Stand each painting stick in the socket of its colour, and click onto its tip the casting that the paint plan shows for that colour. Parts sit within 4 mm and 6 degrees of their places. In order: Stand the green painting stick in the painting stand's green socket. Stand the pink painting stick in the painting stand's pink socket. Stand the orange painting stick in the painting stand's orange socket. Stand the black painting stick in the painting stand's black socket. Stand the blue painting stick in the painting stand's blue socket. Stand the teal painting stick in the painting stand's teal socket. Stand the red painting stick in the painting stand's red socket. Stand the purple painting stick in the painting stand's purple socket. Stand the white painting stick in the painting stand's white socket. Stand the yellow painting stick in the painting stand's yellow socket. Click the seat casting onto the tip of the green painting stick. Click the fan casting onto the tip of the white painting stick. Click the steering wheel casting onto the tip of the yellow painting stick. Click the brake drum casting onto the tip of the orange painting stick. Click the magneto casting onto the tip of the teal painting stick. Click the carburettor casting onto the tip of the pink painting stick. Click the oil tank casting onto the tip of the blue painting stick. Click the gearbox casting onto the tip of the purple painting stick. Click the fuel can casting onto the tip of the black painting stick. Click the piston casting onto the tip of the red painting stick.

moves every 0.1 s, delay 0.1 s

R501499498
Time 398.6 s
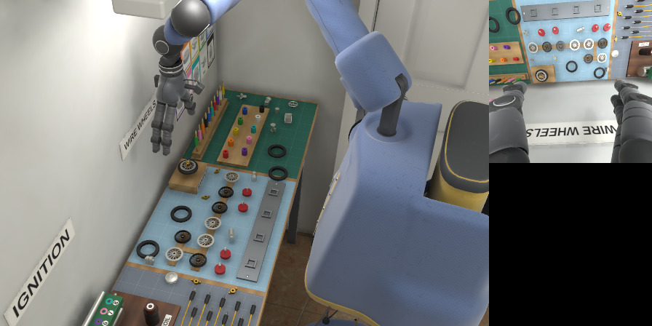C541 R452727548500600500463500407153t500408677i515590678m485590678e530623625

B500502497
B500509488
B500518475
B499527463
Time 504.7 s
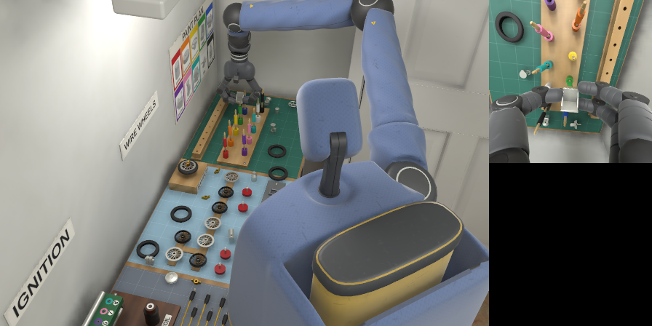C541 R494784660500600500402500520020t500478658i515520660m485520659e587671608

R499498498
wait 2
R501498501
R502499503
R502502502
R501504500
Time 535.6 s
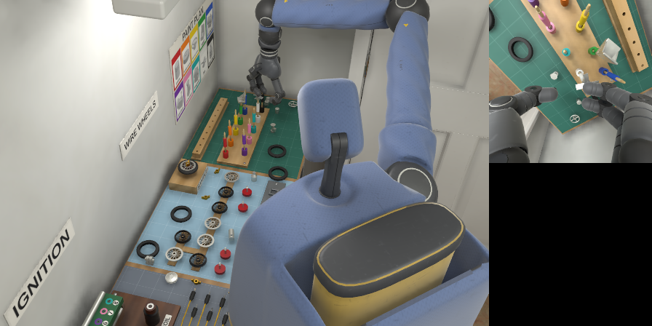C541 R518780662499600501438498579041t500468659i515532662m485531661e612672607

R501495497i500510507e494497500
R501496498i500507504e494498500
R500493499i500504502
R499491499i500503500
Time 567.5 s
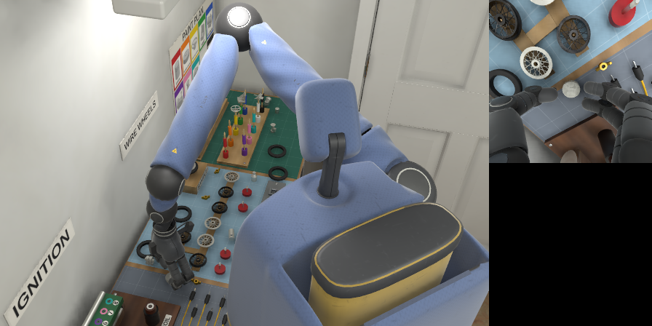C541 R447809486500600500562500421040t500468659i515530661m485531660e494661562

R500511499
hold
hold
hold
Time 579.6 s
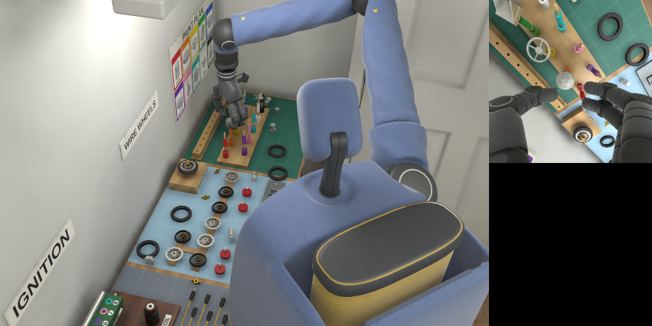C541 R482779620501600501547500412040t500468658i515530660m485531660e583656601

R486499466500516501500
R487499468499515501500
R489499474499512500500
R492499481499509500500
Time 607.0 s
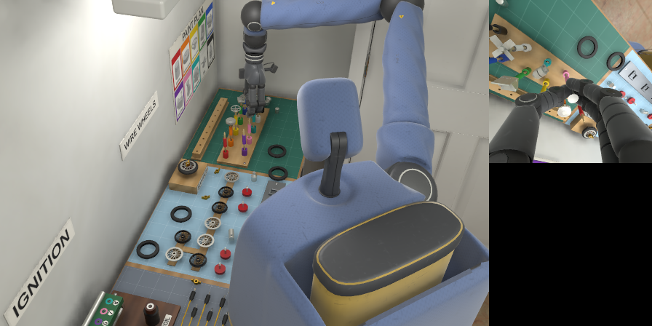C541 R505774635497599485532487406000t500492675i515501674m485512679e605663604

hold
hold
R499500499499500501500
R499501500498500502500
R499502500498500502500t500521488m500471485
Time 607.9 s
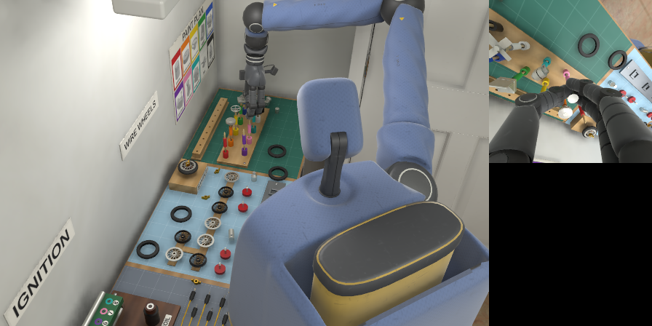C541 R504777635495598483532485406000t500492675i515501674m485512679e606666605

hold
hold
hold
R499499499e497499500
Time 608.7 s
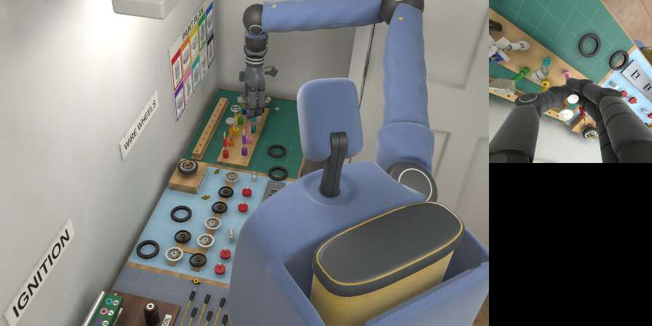C541 R504778635495598483532486406000t500492675i515501674m485512679e606666605

R500512499t500520490m500470485
Rt500523487m500474488
hold
R501502498
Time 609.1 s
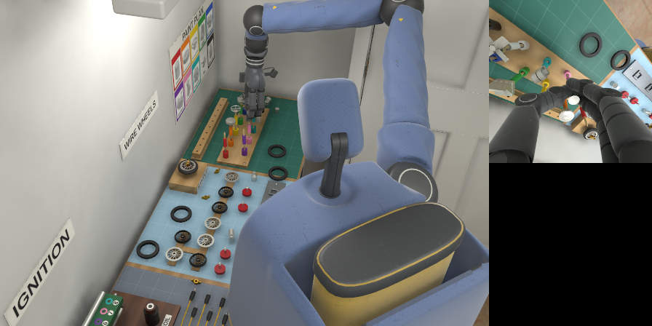C541 R504779636494598483532486406000t500493674i515501674m485512679e606667606

R501494498
R500489498
R500485497
R500488497
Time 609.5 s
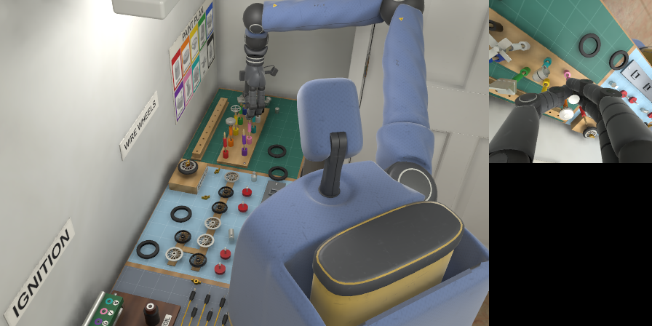C541 R504776636495598483532485406000t500493674i515501674m485513679e606665605

hold
hold
hold
hold
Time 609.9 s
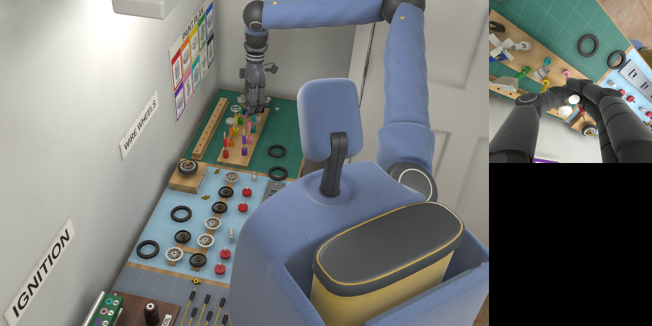C541 R504775636495598483532485406000t500493674i515501674m485513679e606664605

hold
R499502499500500496500t500521489i500490495m500475489
R499506499499500492500t500516492i500494497m500479491
R498507499t500513494i500497498m500482492
R499505499t500511495i500499499m500484493
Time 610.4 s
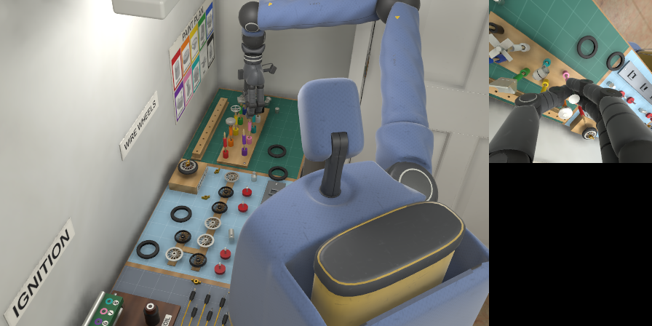C541 R504777636502598482531482407000t500492675i515502674m485513679e599664605

R501501499500500499500t500509496i500499500m500486494
Rt500508497i500500501m500487495
Rt500507497i500501500m500488495
R499499498t500507497i500501500
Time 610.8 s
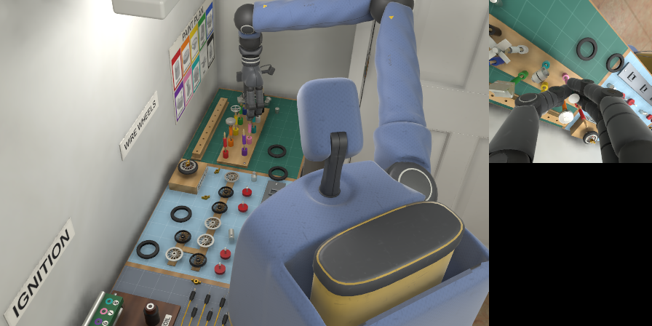C541 R504778636503598482531482407000t500491675i515503675m485513679e598664605

Rm500489496
Rt500506498
Rt500505498m500490497
Rt500502499m500495498
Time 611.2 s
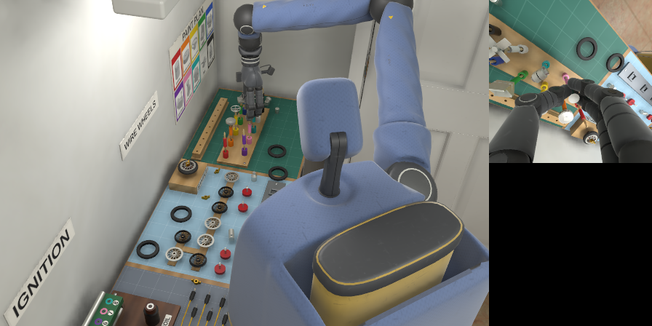C541 R504778636503598482531482407000t500491676i515504675m485513680e598664605

Rt500500499m500500499
Rt500498500i500502500m500501500
Rt500497500i500504500m500502499
Rt500496500i500505500m500503499
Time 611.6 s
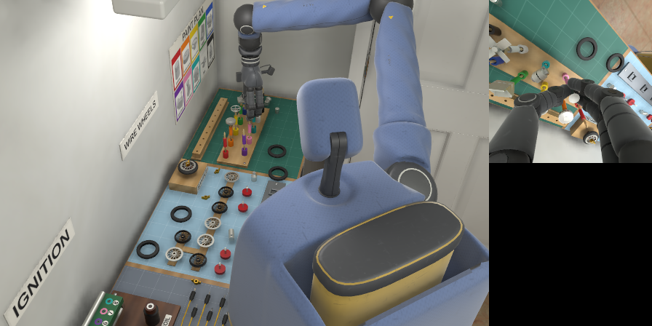C541 R504778636503598482531482407000t500489675i515504675m485515680e598664605

Rt500489501i500512502m500509499
Rt500488501i500515503m500510499
Ri500513502m500507499
Ri500508501m500502499
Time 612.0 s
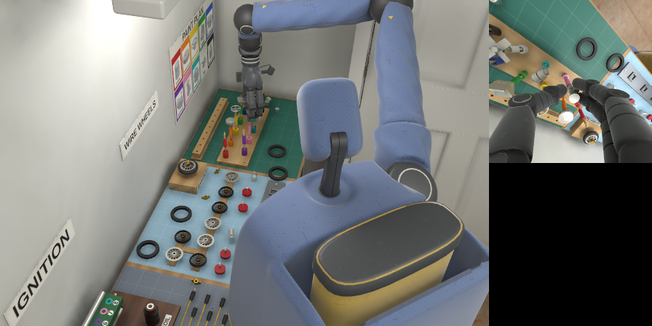C541 R504778636503598482531482407020t500478676i515517677m485523679e598664605

Rt500498500i500504501
hold
hold
R499498497501496501500
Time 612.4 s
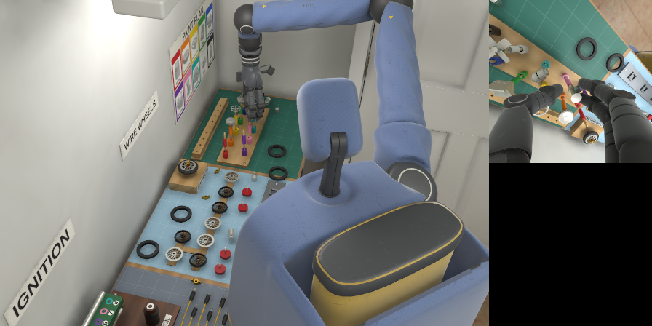C541 R504778636503598482531482407026t500475677i515523678m485524678e598664605

R499497496502491501500e499495498
R499495495503487502500e498491496
R497494494504485502500e499492496
R498495493504483502500e499494497
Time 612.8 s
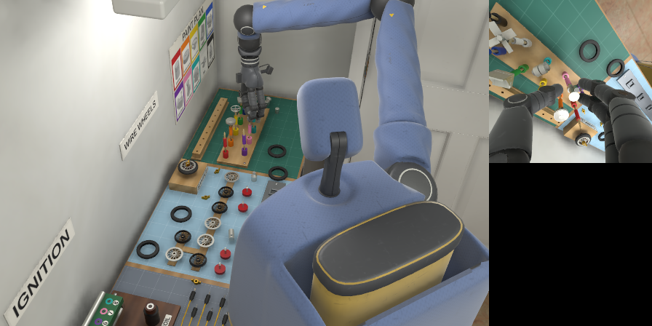C541 R504777634503599487550487414026t500475677i515523678m485524678e598660603

R498496493504483502500
R498495494503483502500
R499494493503483502500
R498494493504483502500
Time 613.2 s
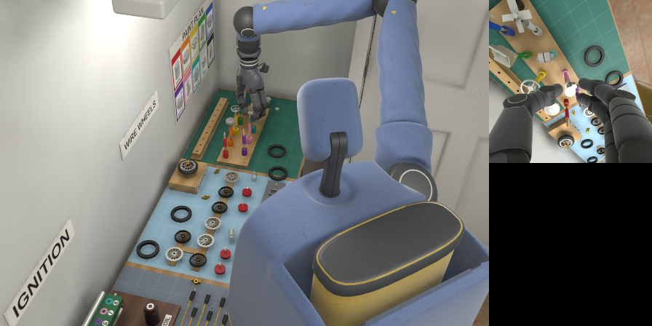C541 R503775632503600492568492427026t500475677i515523678m485524678e599657602

R498495493504483502500
R498495494504484502500
R498495494503485502500e503493496
R498496494503487501500
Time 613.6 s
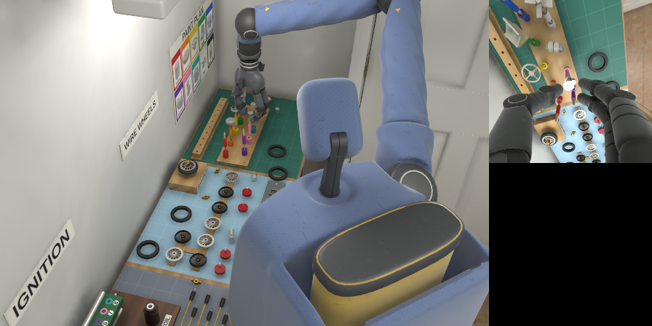C541 R502774630501600498584498446026t500475677i515523678m485524678e601653600

R498496495502490501500
R498498499501494501500
R497499501
R497499501
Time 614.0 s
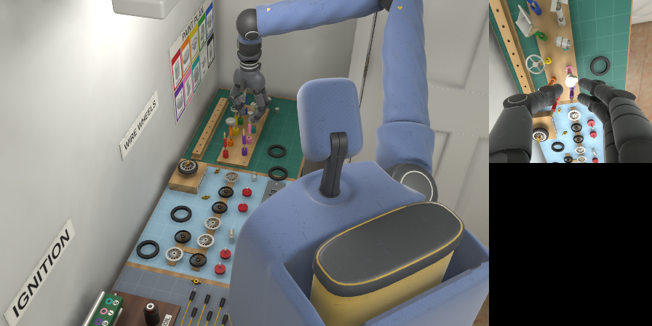C541 R502773630500600500589500455026t500475677i515523678m485524678e601652599

R497498500
R497498500
R498498500
R498499501
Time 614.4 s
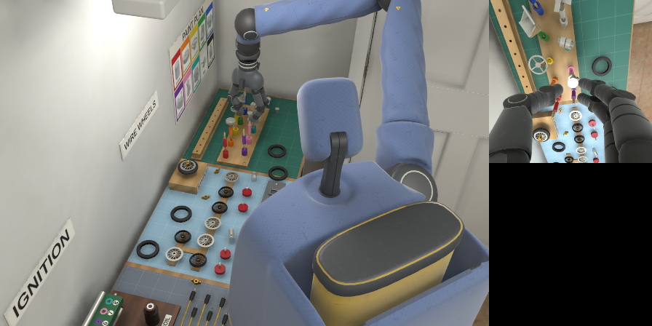C541 R500773630500600500589500455026t500475677i515523678m485524678e600652599

R498499501
R498498500
R498498499
R498498500
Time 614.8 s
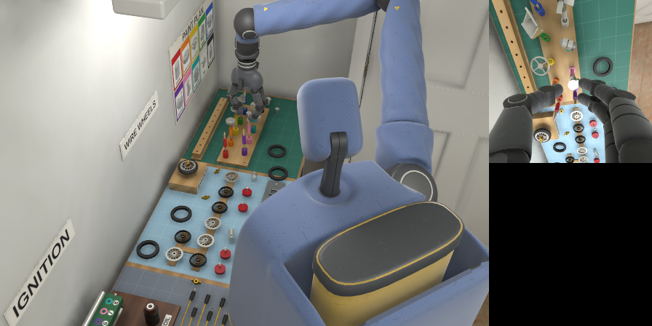C541 R500773631500600500589500455026t500475677i515523678m485524678e599652599

R498499500
R497499500
hold
hold
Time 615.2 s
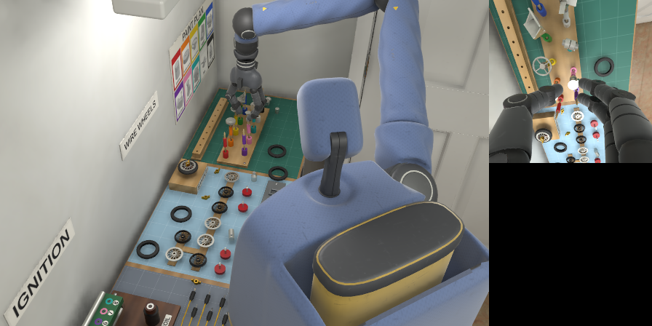C541 R499773631500600500589500455026t500475677i515523678m485524678e599653599

R499498499
R500498499
hold
R501499498
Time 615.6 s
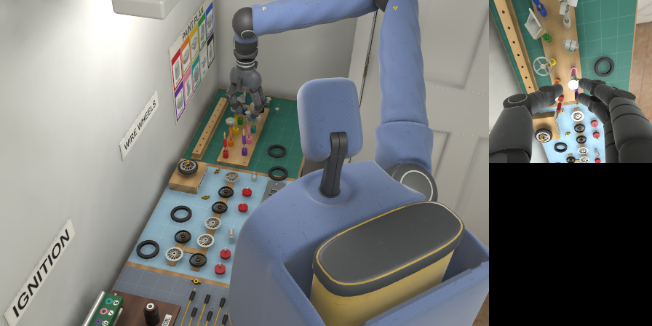C541 R499773632500600500589500455026t500475677i515523678m485524678e599653599

hold
R501498497
R501498497
R503498496
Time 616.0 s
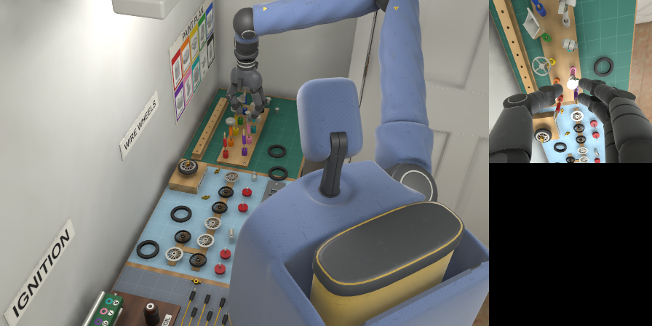C541 R500773631500600500589500455026t500475677i515523678m485524678e599653599

R505497494
R504489495
R501481498
R500485498
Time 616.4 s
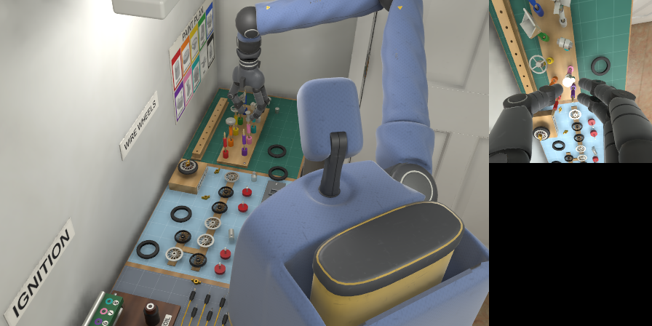C541 R501769630500600500589500455026t500475677i515523678m485524678e602651598

R499494498
hold
hold
R499504498
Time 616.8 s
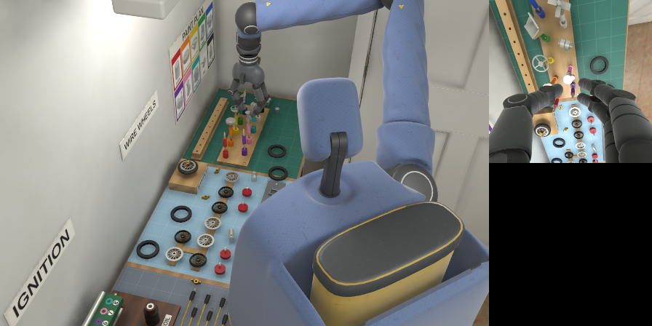C541 R501768630500600500589500455026t500475677i515523678m485524678e602650598

R498509497
R498512497
R498511497
R501506498e499503502
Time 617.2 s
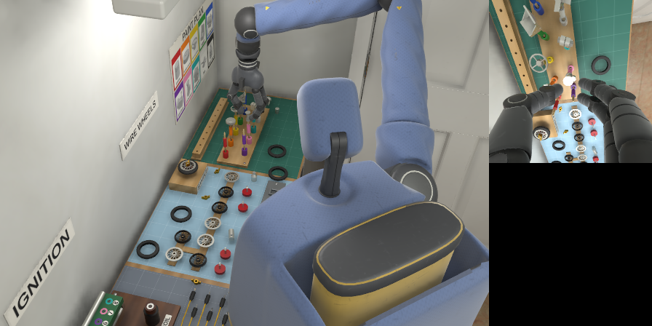C541 R500773629500600500589500455026t500475677i515523678m485524678e601653599

R503500499
R504497499
R503498499
R502499500
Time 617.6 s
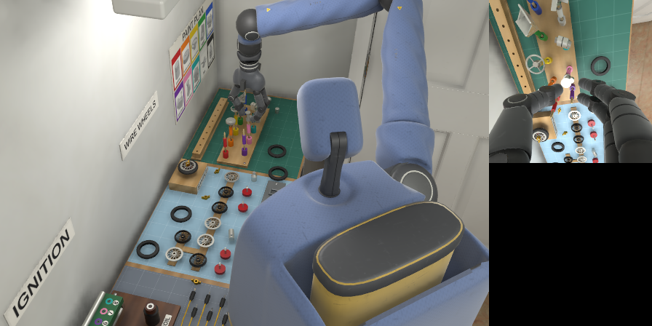C541 R502774629500600500589500455026t500475677i515523678m485524678e602652599

hold
R501499499
R502499498
hold
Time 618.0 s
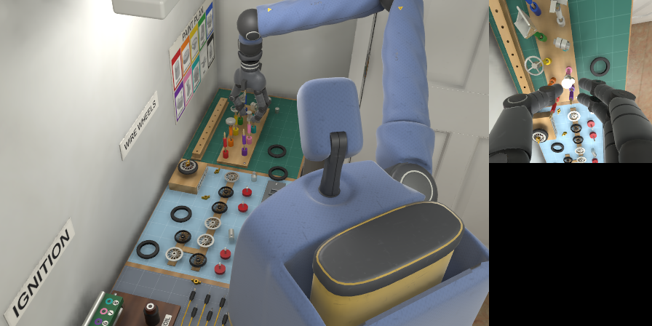C541 R503774630500600500589500455026t500475677i515523678m485524678e603653599

R500498499
R499498499
hold
R498499498
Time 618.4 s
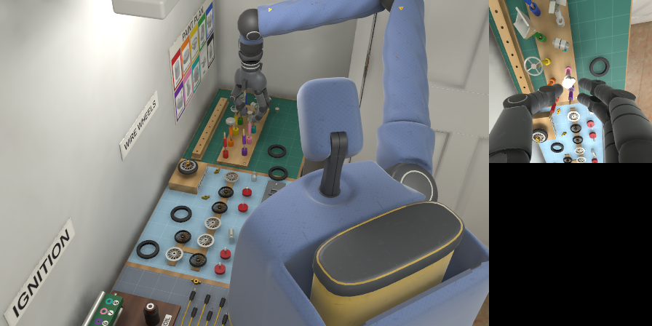C541 R503774630500600500589500455026t500475677i515523678m485524678e603652599

hold
R498498498
R498498498
R497498498
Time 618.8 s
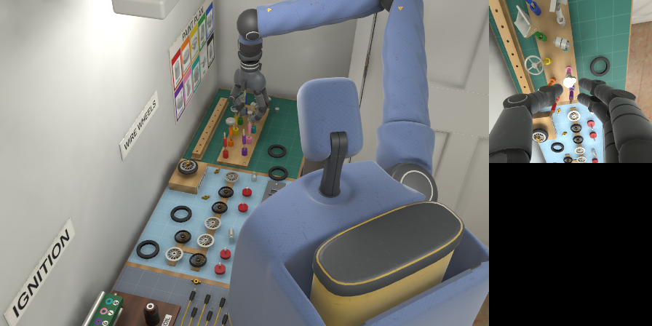C541 R502774629500600500589500455026t500475677i515523678m485524678e602652599

R496498498
R497493498
R499487499
R500485499
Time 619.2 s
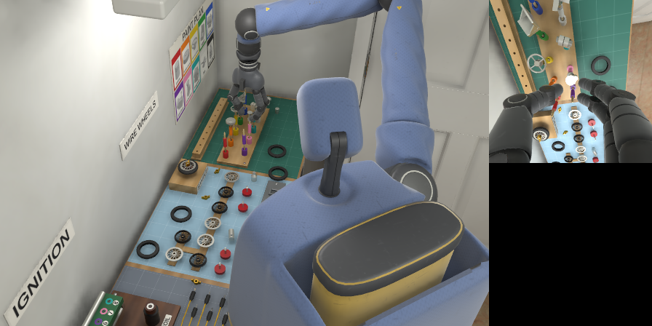C541 R501771629500600500589500455026t500475677i515523678m485524678e601651598

R500487498
R499492498
R499496499
hold
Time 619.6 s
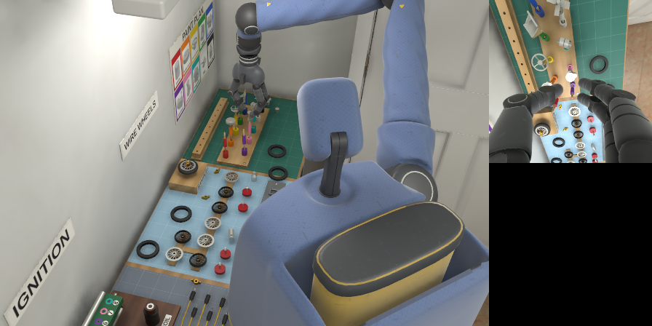C541 R501768629500600500589500455026t500475677i515523678m485524678e602650598

hold
R498501486500499500500t500498500i500502500m500502500
R496504471500497500500
R494507459500494500500i500502500e499499499
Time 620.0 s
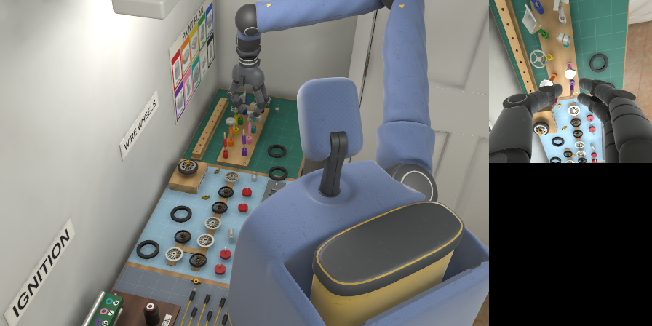C541 R500769624500600500590500456029t500474677i515525678m485525678e602650598

R494509451500493500500
R493509447500493500500
R493510447500493500500
R493510447499493500500e490500501
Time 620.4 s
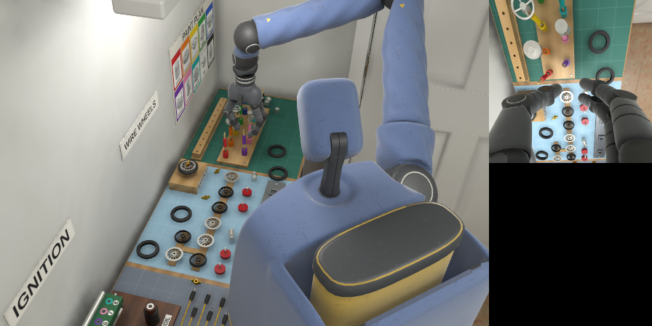C541 R498774602500600501594500466030t500473677i515525678m485526678e600649597

R493510447499493500500
R493509447499493500500
R493510447499493500500
R493510447499493500500e480500501
